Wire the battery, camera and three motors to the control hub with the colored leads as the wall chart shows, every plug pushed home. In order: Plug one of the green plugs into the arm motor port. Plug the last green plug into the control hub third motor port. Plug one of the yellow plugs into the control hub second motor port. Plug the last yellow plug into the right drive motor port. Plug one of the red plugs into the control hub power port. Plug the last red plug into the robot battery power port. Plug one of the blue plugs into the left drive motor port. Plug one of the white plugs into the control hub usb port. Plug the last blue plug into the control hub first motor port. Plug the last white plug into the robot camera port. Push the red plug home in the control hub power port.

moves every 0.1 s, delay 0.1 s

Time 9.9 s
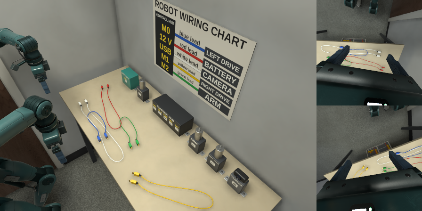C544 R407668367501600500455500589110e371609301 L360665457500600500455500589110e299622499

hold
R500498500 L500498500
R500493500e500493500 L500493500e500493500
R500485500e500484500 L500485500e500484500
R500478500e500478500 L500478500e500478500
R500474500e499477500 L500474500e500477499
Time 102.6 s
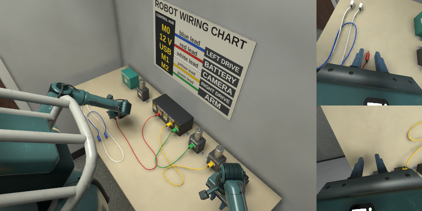C544 R553706334500600500440500580034e546658260 L431725470456571555578500562029e395647419

L501517500
L500516500
L500513500
L500508500
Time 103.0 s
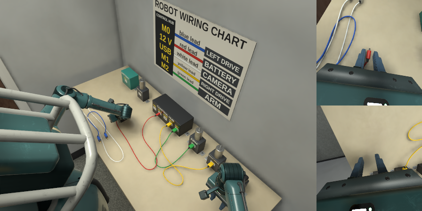C544 R553706334500600500440500580034e546658260 L432733470456571555578500562023e398650418

hold
hold
L500500500500500500477
hold
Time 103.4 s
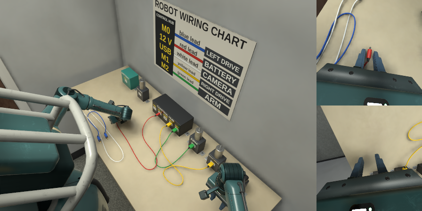C544 R553706334500600500440500580034e546658260 L432735470456571555578500562023e399651418

hold
hold
hold
hold
L498485503e494489502
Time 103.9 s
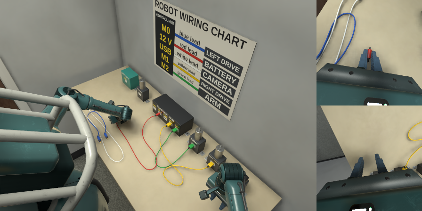C544 R553706334500600500440500580034e546658260 L432735470456571555578500562012e399651418

L496471506
L499466505500501499500
L505472501500505500500
L515478497500517500500
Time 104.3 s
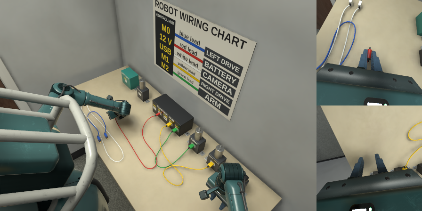C544 R553706334500600500440500580034e546658260 L431726471457571555579500562012e395646419

L523484492500528500500
L530489486500535500500
L535493481500537500500
L538495479500537500500
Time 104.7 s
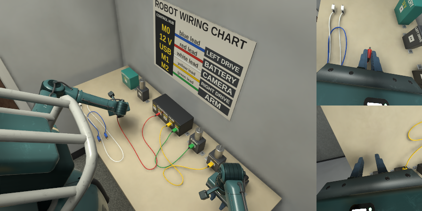C544 R553706334500600500440500580034e546658260 L438719469474571565593500537012e388642418

L539495478500536500500
L538495478500536500500
L538495477499536500500e491494498
L538495475499536500500e494492499
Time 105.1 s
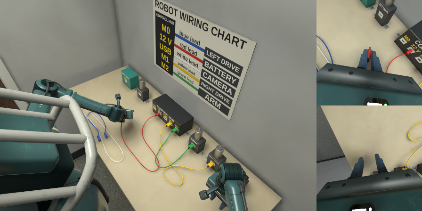C544 R553706334500600500440500580034e546658260 L454716460510571570599500486012e382641417

L537495474499536500500
L536496474500536500500
L533496475500534499500
L522497484500522499500
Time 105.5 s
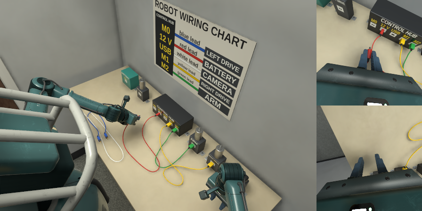C544 R553706334500600500440500580034e546658260 L471714449547571553575501433012e380638417

hold
hold
hold
hold
L500500500
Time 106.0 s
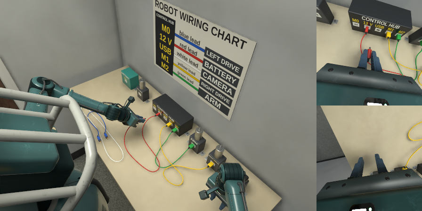C544 R553706334500600500440500580034e546658260 L477713445557570543560500420012e380638417

B500501500
B500504500
B500508500
B500512500
B500515500
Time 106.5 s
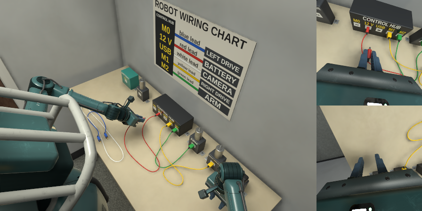C544 R552706336500600500440500580034e545658261 L476713446556570543560500420012e379638418

B500518500
B500521500
B500524500
B500527500
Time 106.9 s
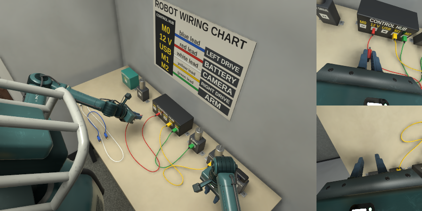C544 R548706341500600500440500580034e541658267 L472713452556570543560500420012e375638424

B499529500
B499531500
B500534500
B500536500
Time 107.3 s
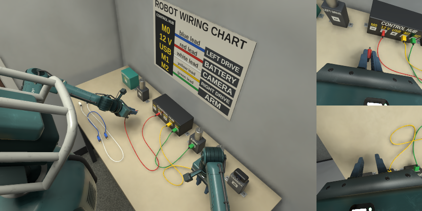C544 R540706351500600500440500580034e533658276 L464713461556570543560500420012e368638433

B500537500
B500539500
B500540500
B499541500
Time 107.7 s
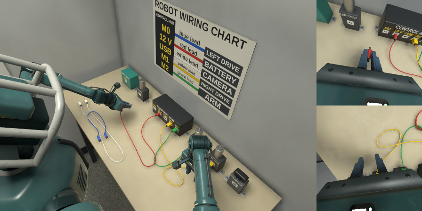C544 R531706363500600500440500580034e524658288 L455713473556570543560500420012e359638445

B499541500
B500541500
B500541500
B500540500
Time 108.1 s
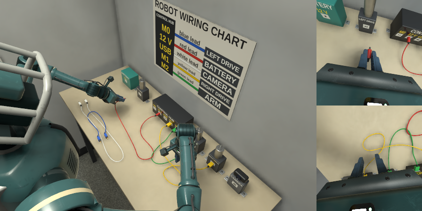C544 R520706376500600500440500580034e514658302 L444713487557570543560500420012e348638459

B500540500
B500539500
B499538500
B499537500
